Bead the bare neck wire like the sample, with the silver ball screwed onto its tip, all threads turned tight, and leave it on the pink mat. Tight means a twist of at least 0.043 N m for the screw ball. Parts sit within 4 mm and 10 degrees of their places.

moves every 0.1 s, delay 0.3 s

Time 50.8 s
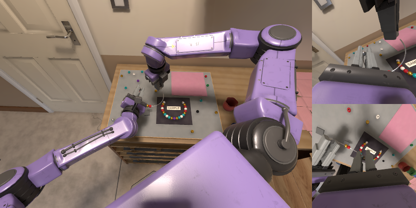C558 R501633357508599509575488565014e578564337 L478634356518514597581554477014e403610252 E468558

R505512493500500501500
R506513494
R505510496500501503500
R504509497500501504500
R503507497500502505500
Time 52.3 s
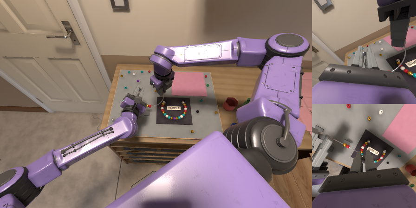C558 R503639354500600509577494564014e584567333 L478634356518514597581554477014e403610252 E468558

hold
R499498500
R496490503
R491482510500499501500
R487477528502495504500e495498503
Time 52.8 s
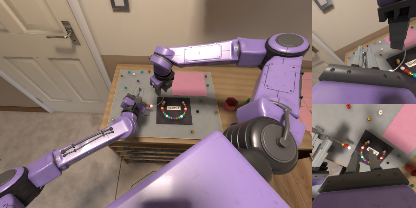C558 R503639354500600510577493564030e584567333 L478634356518514597581554477014e403610252 E468558

R485478547503489507500
R483487559505485510500
R480499561506482513500
R474519548507481514500
R467536533508480515500
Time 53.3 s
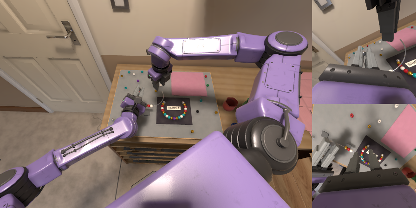C558 R499632364495599511572496569030e582567335 L478634357518514597581554477014e403610253 E468558

R462551517508480515500
R458558508508481515500
R457562502507481514500
R458561500507482514500
R465553499506485512500
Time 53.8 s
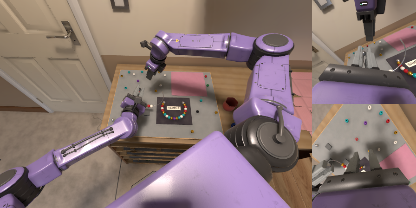C558 R487643380472595516551501586030e576573338 L478634356518514597581554477014e403610252 E468558

R473541499505488509500
R484524499503493506500
hold
hold
R499501499
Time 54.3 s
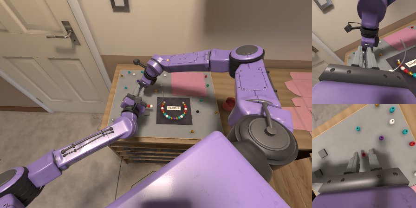C558 R472665380454588515531500595030e567583340 L478634356518514597581554477014e403610252 E468558

hold
hold
hold
R500506499
R501512499
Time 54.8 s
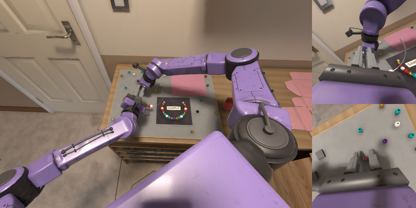C558 R471667380452587515530500596030e566584340 L478634356518514597581554477014e403611252 E468558

R501515499
R501514499
R500509499
R500505500
hold
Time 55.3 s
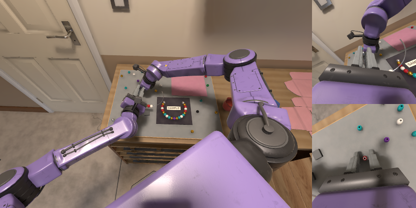C558 R471671380452587515530500596030e565585340 L478634356518514597581554477014e403610252 E468558

hold
hold
R500500499500500500470
hold
hold
hold
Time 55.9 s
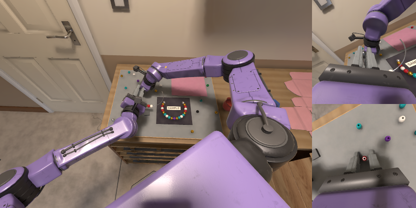C558 R471672380452587515530500595027e565586340 L478634356518514597581554477014e403610252 E468558

R500495500
R500486500
R505473502500501499500
R514460505499503497500e518484497
R525452508498507494500
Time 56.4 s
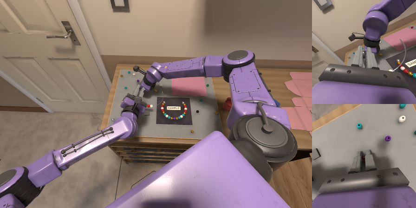C558 R471671380452587515530500596014e565585340 L478634356518514597581554477014e403611252 E468558

R535449511497510491500
R542450512496512489500
R546451514496512489500
R547452512495513488500
R547452510495514487500
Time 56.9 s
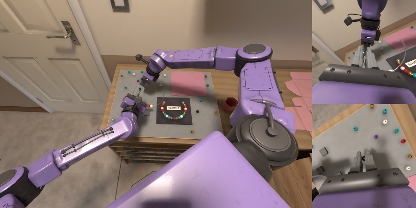C558 R481653383461591517539499592014e574577338 L478634356518514597581554477014e403610252 E468558

R543455500495515486500
R537462488494516486500
R527473471494516485500
R515486456494517485500
R504497444495516485500
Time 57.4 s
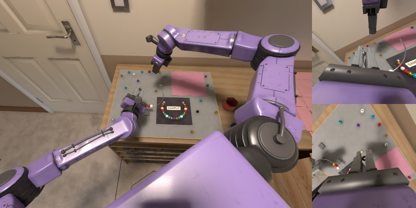C558 R499634385480597517556497583014e582568335 L478634356518514597581554477014e403610252 E468558

R495505438495514486500
R492508442496512489500
R492508453497509491500
R495506469498506494500
R498503483498503497500
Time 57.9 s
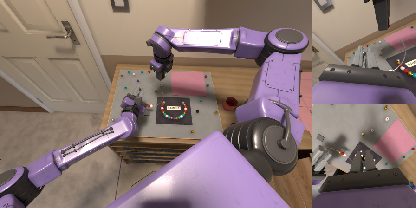C558 R502632365502599512571490570014e580565335 L478634356518514597581554477014e403610252 E468558

hold
hold
hold
R501505497
R503510494
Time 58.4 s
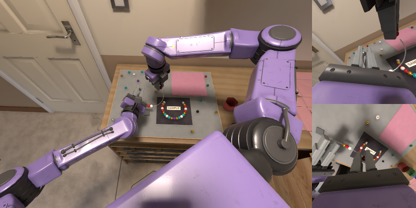C558 R501633357508599509574488566014e578564336 L478634356518514597581554477014e403610252 E468558

R505513493500501501500
R506513494
R505511496500501503500
R504508497500501504500
R503506498500502506500
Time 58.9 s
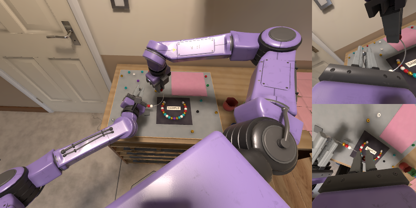C558 R502636355507599509575489565014e579565336 L478634356518514597581554477014e403610252 E468558

R502505498500502506500
hold
hold
hold
R500500500
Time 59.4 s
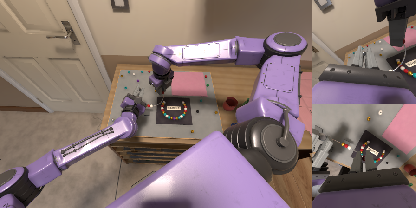C558 R503639354501600509577494564014e583568334 L478634356518514597581554477014e403610252 E468558

hold
hold
R500500500501500500516
hold
hold
hold
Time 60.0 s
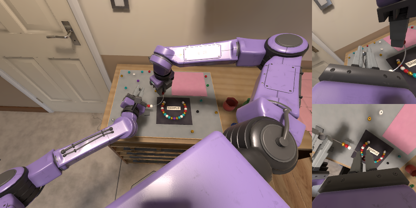C558 R503640354500600509577494564017e584568333 L478634356518514597581554477014e403610252 E468558

R498495501
R495488504
R491482515501498502500e497498502
R487483532504495506500
R486496543506491510500
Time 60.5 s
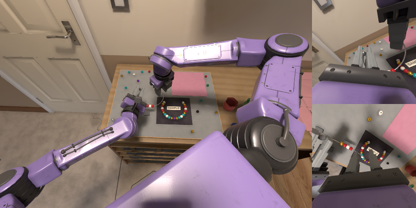C558 R503639354500600510577494564030e583567334 L478634356518514597581554477014e403610252 E468558

R488517545509489513500
R490538540510487515500
R492553534511487516500
R493559529511486517500
R493561526511487517500
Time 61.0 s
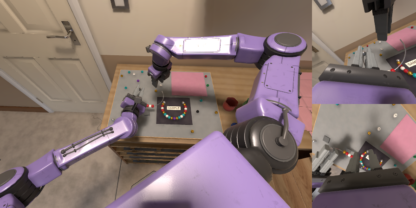C558 R498637368488598516571497571030e583569334 L478634356518514597581554477014e403610252 E468558

R495555523510488515500
R496545518509491512500
R497531512506493508500
hold
hold
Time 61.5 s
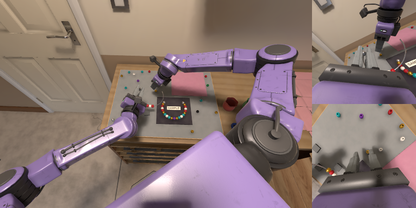C558 R495661380464590525557500582030e584578333 L478634356518514597581554477014e403610252 E468558

R500501500501500501500
hold
hold
hold
R500506500
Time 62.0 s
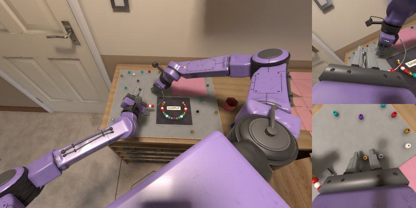C558 R494666382458587527553500585030e583579333 L478634356518514597581554477014e403610252 E468558

R500512500
R500516500
R500515500
R500510500
hold
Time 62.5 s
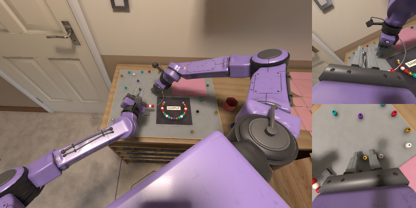C558 R494669382458587527553500585030e582580334 L478634356518514597581554477014e403610252 E468558

hold
hold
R500500499500500500470
hold
hold
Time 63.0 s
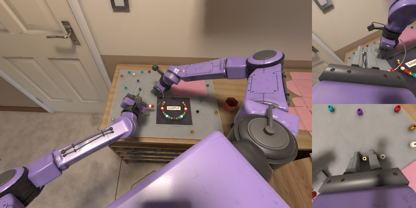C558 R494672382458587527553500585030e581581334 L478634356518514597581554477014e403610252 E468558

hold
R500499500
R500490500
R500478499499500499500
R502463492497503495500
R504453484495506491500e511484495
R506450475493510486500e507485497
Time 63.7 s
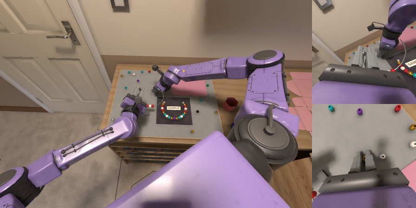C558 R494671382458587527553500585014e582580334 L478634356518514597581554477014e403610252 E468558

R508451470491512483500e500484501
R508453467490513481500
R509455465490513480500
R509457463490513480500
R509459462490512481500
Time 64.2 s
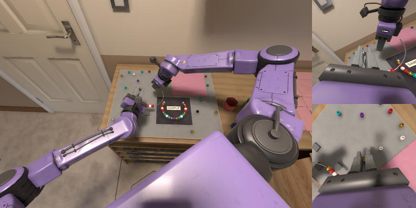C558 R496652374474594523562498578014e585574333 L478634356518514597581554477014e403610252 E468558

R508465467491511484500
R506474473493508487500
R504485484495505492500
R502493492
hold
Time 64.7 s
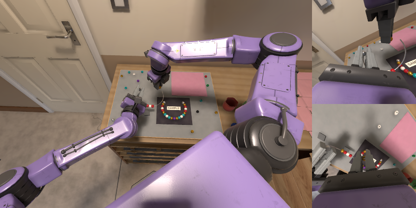C558 R500636360502599512573490568014e579566336 L478634356518514597581554477014e403611252 E468558

hold
hold
R501505497
R503509494
R505513493
R505513494500501501500
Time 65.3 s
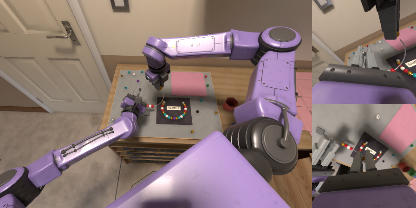C558 R501633357507599509574489566014e578565336 L478634356518514597581554477014e403611252 E468558

R505511496500501503500
R504508497500502505500
R503506497500502506500
R502505498501502506500
R502504498
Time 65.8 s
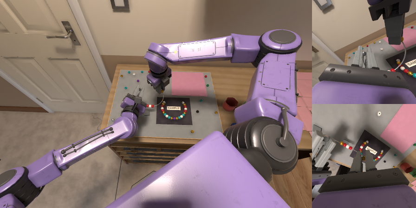C558 R502638354506599509575490565014e581567335 L478634356518514597581554477014e403611252 E468558

hold
hold
hold
R500500500500500500516
hold
